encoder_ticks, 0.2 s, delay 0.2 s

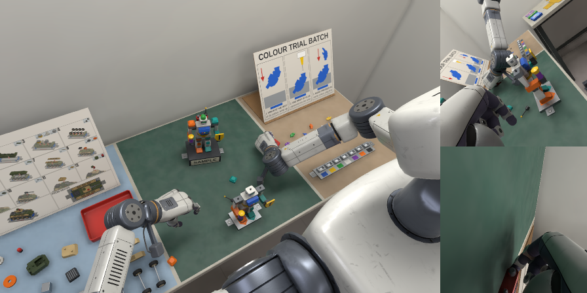R joints 60 29 -114 84 0 -82 62, 568 -264 11, 22 -78 -58, 96 28 0, 23, tips 15 19 125, 15 70 126, 6 43 74, -10 40 65, -21 39 59. L joints 7 61 -25 115 102 -59 -65, 383 203 153, 2 -26 -97, -9 96 -26, 25, tips 14 -19 124, 15 -75 125, 6 -43 74, -10 -40 66, -21 -39 59. Torso joints 805. Base. Camera 40 340 960, 51 -34 -79, -50 -87 5
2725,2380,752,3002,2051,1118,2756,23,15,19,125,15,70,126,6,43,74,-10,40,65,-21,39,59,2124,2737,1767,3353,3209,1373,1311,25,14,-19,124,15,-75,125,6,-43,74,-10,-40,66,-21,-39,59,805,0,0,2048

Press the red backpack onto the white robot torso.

2729,2383,754,3010,2053,1115,2753,7,16,35,121,17,54,122,6,43,69,-10,40,61,-20,40,55,2123,2738,1768,3354,3209,1374,1311,25,15,-19,124,15,-75,125,6,-44,74,-10,-41,66,-21,-39,59,805,0,0,2048
